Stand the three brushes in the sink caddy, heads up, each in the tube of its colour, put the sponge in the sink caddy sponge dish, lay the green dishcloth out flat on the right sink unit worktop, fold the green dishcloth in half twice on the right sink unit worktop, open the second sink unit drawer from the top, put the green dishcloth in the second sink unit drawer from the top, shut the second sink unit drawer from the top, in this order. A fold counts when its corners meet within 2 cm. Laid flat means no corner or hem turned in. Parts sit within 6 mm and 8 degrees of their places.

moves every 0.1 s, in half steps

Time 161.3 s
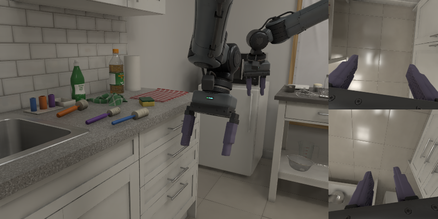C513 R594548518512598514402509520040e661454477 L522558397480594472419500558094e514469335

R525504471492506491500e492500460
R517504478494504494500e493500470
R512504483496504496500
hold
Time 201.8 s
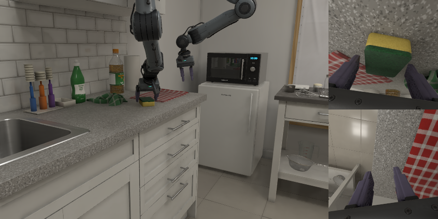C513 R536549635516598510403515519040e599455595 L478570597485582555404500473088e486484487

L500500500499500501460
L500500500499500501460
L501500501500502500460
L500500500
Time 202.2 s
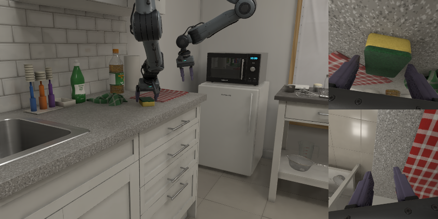C513 R536549635516598510403515519040e599455595 L478570597485582555403500474088e486484487

hold
L500500500500500500468
hold
L500500500
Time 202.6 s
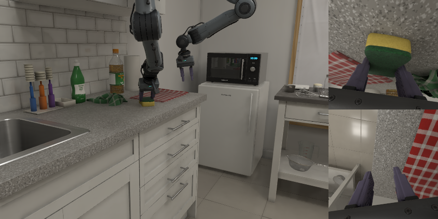C513 R536549635516598510403514519040e599455595 L478569597485582555403500474049e485484487

hold
hold
L500502500500498500496
hold
hold
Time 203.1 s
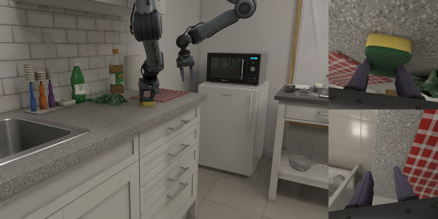C513 R536549635516598510403514519040e599455595 L478569597484582555404500473047e486484487

hold
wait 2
L500486500
L499468499
L493444498
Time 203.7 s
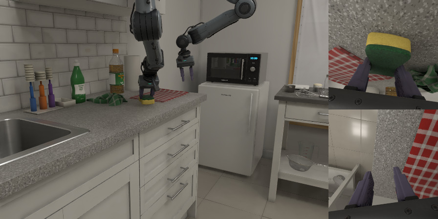C513 R536549635516598510403515519040e599455595 L478565597485582555404500473047e486484485

L486424497500498500500e489496472
L463426491500492500500e483494471
L441440488500486500500
L418460482500480500500
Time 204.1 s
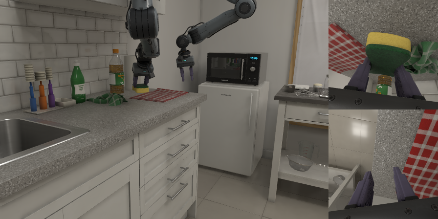C513 R536549635516598509403514519040e599454595 L468550595481582554406500466047e483482479

L406478477500476500500
L400492474500474500500
L399496476500472500500
L400498474500472500500
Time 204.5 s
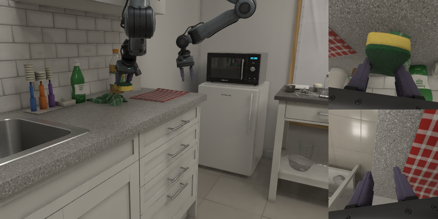C513 R536549635516598510403514519040e599454595 L446548589470582549415500448047e480482477

L400498474500474500500
L399500473500474500500
L400498474501474501500
L401498473501474501500
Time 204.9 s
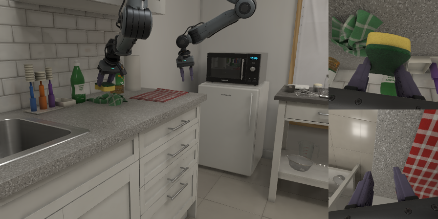C513 R536549635516598510403514519040e599454595 L424547583461582542427501432047e477482478

L400498474500474500500
L400500477500474500500
L400504480499476501500
L401508487499478501500
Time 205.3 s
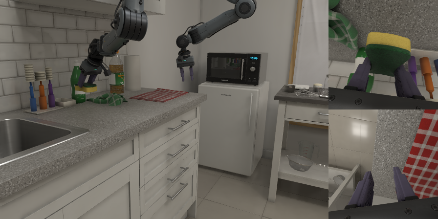C513 R536549635516598510403514519040e600454596 L401548578454582534441500419047e472483483

L402512497500482500500
L405520511500486500500
L411528523500490500500
L417532533
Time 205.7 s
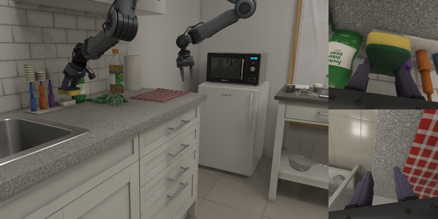C513 R536549635516598510403514519040e600454596 L381553582451582529449500414047e463483495

L430534534
L449526527
L469516519
L486508508
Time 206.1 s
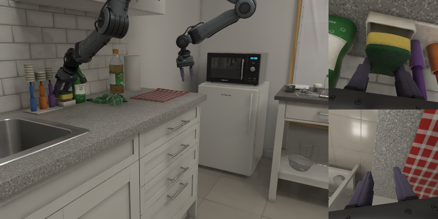C513 R536549635516598510403514519040e600454596 L371559587451582529449500414046e454480507

hold
hold
hold
hold
L500506500
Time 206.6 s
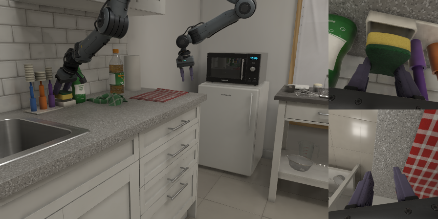C513 R536549635516598510403515519040e599454596 L370559587451582529449500414046e453480508

L499514499
L500524500500498500500
L500528500
L500524500
